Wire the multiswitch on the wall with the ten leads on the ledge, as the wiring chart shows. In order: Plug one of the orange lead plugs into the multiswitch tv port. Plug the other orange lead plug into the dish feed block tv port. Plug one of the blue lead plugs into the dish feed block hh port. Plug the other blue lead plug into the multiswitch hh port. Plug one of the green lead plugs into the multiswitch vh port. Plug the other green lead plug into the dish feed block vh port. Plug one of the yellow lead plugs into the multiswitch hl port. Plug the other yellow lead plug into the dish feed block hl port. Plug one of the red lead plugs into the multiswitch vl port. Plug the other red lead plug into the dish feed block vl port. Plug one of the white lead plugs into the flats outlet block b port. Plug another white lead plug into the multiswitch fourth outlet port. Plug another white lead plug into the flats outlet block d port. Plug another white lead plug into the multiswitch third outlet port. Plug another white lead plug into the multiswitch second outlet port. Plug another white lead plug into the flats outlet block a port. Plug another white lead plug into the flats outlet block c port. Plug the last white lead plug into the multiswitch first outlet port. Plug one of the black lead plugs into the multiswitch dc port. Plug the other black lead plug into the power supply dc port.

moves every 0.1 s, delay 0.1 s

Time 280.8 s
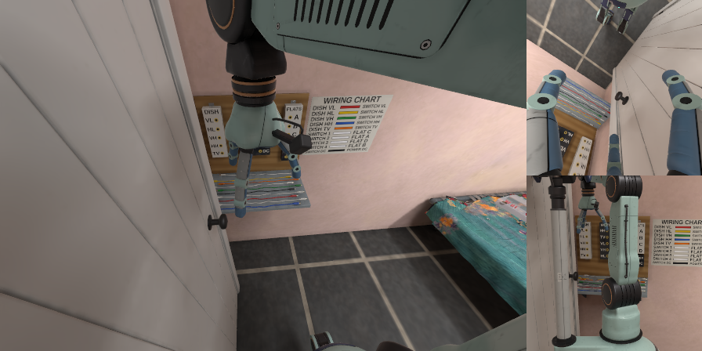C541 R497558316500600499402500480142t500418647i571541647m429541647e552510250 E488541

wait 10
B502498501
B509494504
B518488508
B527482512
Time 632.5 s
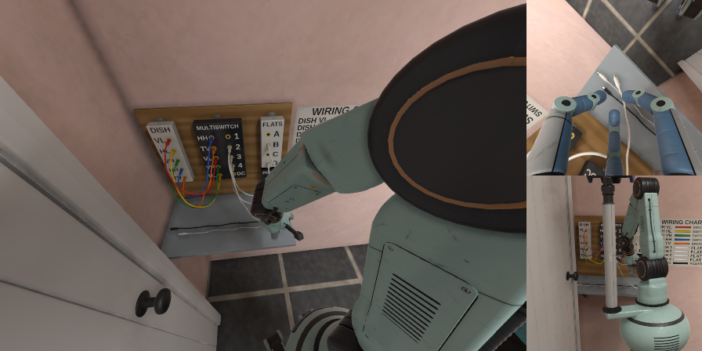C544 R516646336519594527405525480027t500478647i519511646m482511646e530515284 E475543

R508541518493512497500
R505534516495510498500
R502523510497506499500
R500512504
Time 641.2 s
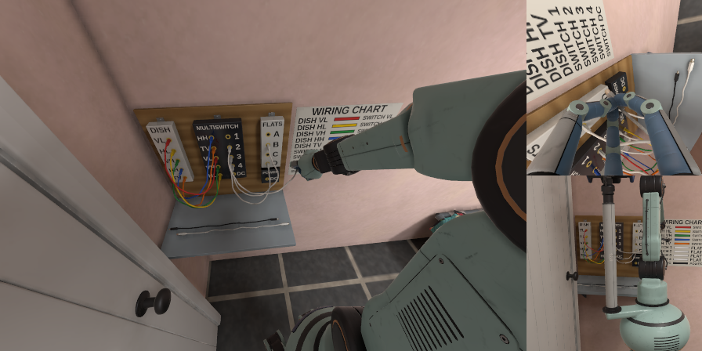C544 R534601375477572566444546431000t500497643i509503645m491502645e543509260 E475543

R485460518506482497500
R477466516504483497500
R467475513504483498500
R460486511503484498500
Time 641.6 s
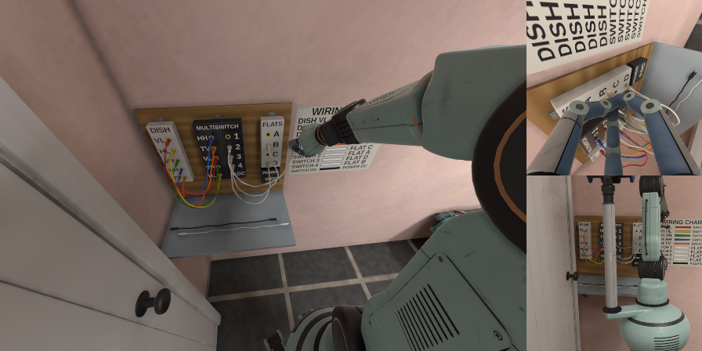C544 R526585382462568563466553422000t500497643i509503645m491503645e543509263 E475543

R461495510502487499500
R467501509502491499500
R480502508501495500500
R492501506
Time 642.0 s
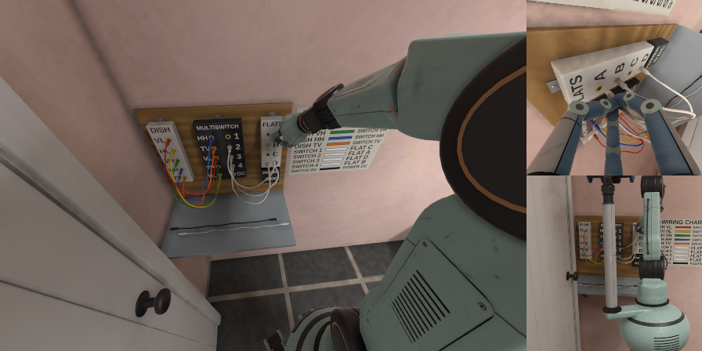C544 R510583386454567558481556419000t500497643i509503645m491503645e543510269 E475543

R499501503
R500500501
hold
hold
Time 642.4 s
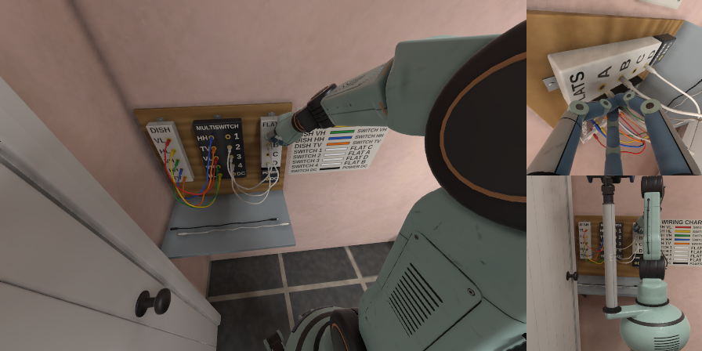C544 R509583388453567557482556419000t500497643i509503645m491503645e543510270 E475543

R499500502501499500500
R498500504
R498500506501499501500
R498500506501499501500
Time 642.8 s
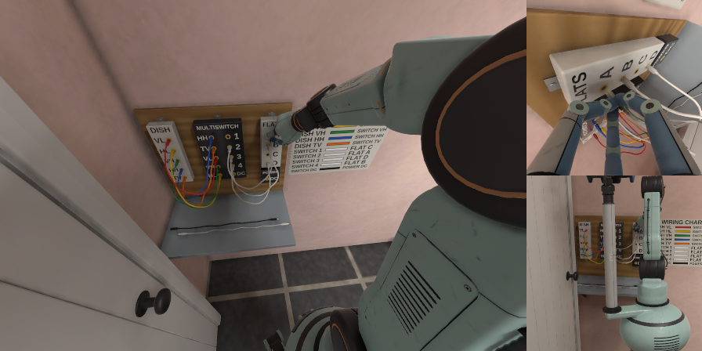C544 R508583389452566558482557420000t500497643i509503645m491503645e542510272 E475543

R499501505
R499500504
R499500504
R499500504
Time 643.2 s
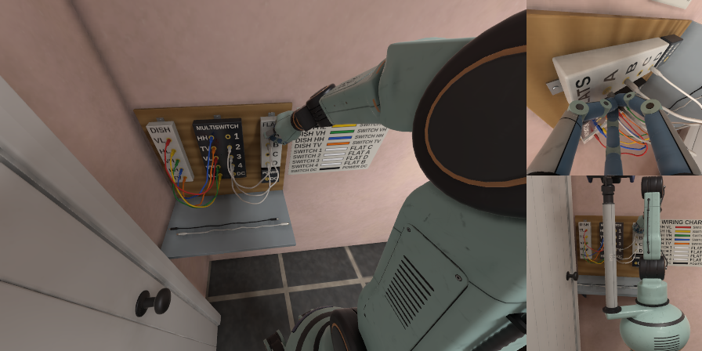C544 R508583391451566558483557420000t500498642i509503645m491503645e542511274 E475543

hold
R500500503
hold
hold
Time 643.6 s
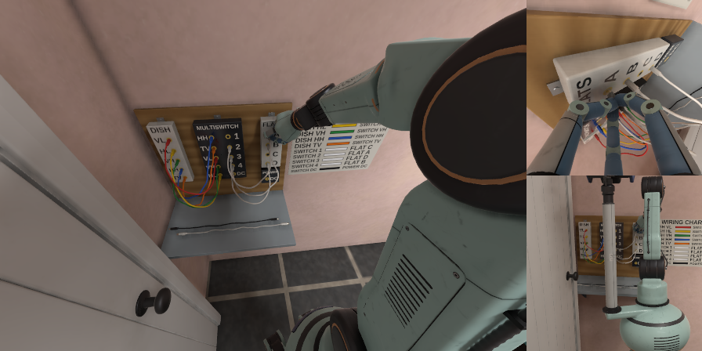C544 R508583391451566557483557420000t500498642i509504645m491503645e542511274 E475543

R499501506501500500500
R499501509503501500500
R499501511503502501500
R499501512503502501500
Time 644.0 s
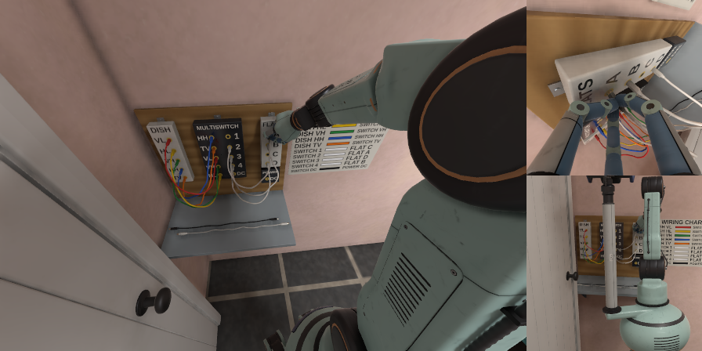C544 R508583393452564559482559421000t500499642i508505645m490504646e542511275 E475543

R499501511
Rt500518486
R499501507501501500500
hold
hold
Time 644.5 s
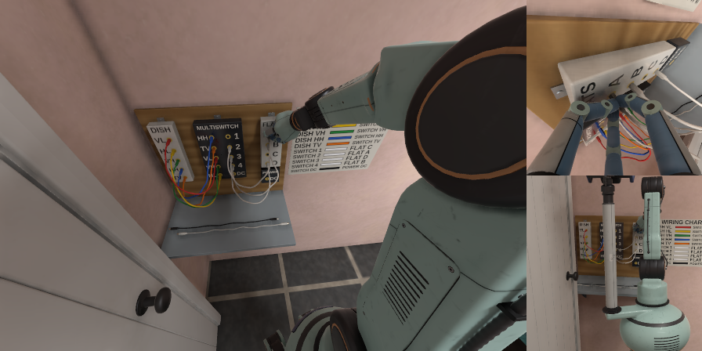C544 R508583394452563560481560422000t500500641i508506645m490504646e542511276 E475543

R499501502
R500501498
R500501497
hold
hold
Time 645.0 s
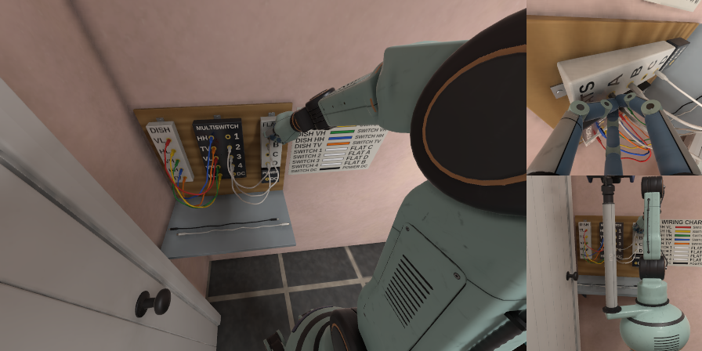C544 R508584392452563561481560423000t500499642i508504645m490502645e542511273 E475543

Ri467481469m534484469
Rt500513491i473485478m527488478
Rt500499500i489494493m512496493
Rt500489504i502502500m499504500
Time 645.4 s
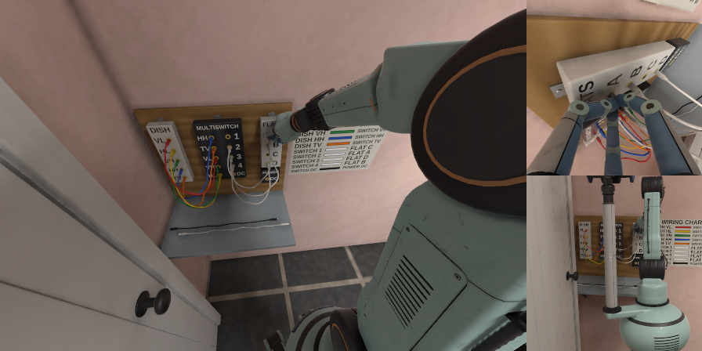C544 R508584392452563561481561423000t500497642i508503645m490502645e542510273 E475543

Rt500489504i503503501m498505501
hold
Ri502503502
Ri501503501m499503501
